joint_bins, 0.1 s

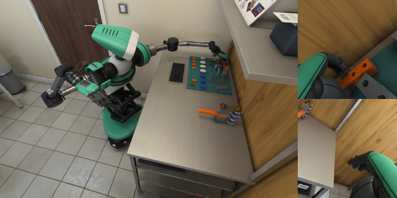R joints 144 102 -68 122 -74 84 -169, 415 -366 250, 29 8 -95, 92 25 31, 96, tips 15 -12 123, 21 106 124, 4 106 125, -13 107 122, -28 104 102. L joints -53 110 70 41 93 -43 0, 631 738 29, 14 16 -98, -86 -46 -20, 19, tips 16 -40 123, 23 -75 125, 6 -75 125, -10 -40 59, -21 -40 53. Torso joints 89. Base. Camera 963 -591 815, -48 51 -71, 73 68 -1

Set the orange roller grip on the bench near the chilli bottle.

128 128 128 128 128 128 128 255 128 128 128 128 128 128 128 128 128 128 128 128 128 128 128 134 130 128 126 126 122 127 12 128 128 128 128 128 128 128 128 128 128 128 128 128 128 128 128 128 128 128
